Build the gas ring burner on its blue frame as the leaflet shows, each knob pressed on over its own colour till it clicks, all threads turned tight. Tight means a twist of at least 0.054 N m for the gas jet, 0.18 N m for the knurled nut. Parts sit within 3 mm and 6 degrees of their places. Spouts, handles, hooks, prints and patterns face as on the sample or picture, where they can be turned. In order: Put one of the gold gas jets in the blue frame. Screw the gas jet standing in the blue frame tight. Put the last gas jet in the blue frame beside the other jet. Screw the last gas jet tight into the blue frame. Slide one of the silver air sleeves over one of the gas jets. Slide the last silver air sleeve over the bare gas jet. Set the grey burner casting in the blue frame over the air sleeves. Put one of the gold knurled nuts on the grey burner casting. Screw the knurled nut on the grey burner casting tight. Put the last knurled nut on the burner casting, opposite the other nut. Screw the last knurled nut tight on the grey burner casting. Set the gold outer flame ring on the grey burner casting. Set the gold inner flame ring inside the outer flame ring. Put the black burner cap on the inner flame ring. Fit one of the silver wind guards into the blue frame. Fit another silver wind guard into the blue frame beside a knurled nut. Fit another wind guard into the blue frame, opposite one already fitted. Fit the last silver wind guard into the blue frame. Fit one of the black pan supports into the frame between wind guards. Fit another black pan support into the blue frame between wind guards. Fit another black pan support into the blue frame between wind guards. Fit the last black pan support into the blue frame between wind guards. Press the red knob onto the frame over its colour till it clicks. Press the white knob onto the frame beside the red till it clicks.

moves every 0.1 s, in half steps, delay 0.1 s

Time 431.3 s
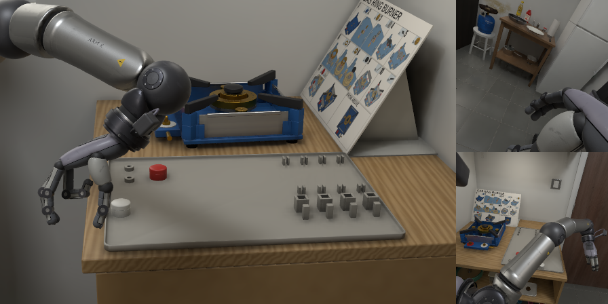C521 R455610469493592462401497510045t513510604i519568606m506568605r492534555e423563529

R498554501e499554498
R499538503e497548499
Re497530499
hold
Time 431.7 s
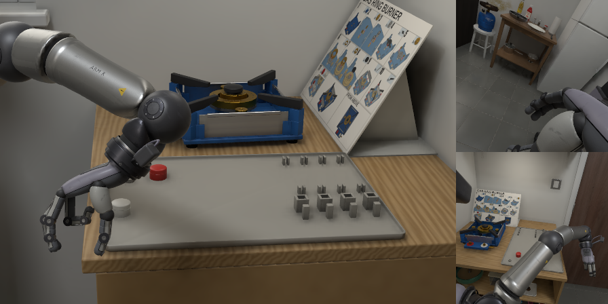C521 R455619469493592462401497511045t513510604i519568606m506568605r492534555e423570529

hold
hold
R498500501
hold
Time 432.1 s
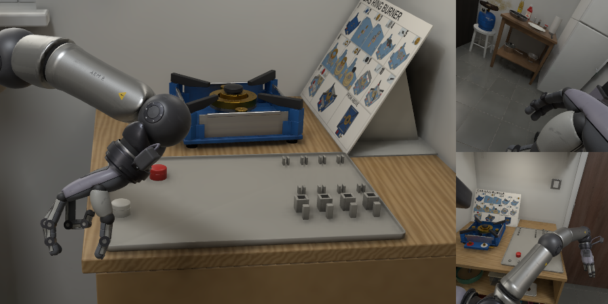C521 R455619469493592462401497511045t513510604i519568606m506568605r492534555e423571529

hold
R505498511500496500500
R514498522502490499500
R528498545502480499500
